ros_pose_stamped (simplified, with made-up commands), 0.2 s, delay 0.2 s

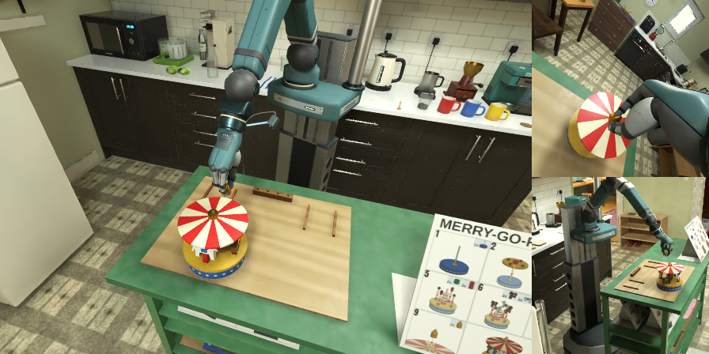R 646 152 1121, -1 0 -100, 97 22 -1, 5, tips 15 31 124, 16 58 126, 7 45 62. Base. Camera 1016 508 1543, -67 -44 -60, -58 81 5
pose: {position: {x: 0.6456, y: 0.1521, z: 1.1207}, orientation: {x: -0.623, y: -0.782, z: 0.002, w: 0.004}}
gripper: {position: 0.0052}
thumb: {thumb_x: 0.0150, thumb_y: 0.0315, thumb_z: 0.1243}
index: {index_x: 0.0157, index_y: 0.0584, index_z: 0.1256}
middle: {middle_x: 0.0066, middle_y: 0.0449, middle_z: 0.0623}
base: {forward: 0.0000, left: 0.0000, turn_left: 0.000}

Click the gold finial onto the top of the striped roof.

pose: {position: {x: 0.6860, y: 0.1419, z: 1.1017}, orientation: {x: -0.636, y: -0.772, z: 0.001, w: -0.001}}
gripper: {position: 0.0000}
thumb: {thumb_x: 0.0162, thumb_y: 0.0460, thumb_z: 0.1199}
index: {index_x: 0.0180, index_y: 0.0443, index_z: 0.1206}
middle: {middle_x: 0.0066, middle_y: 0.0449, middle_z: 0.0622}
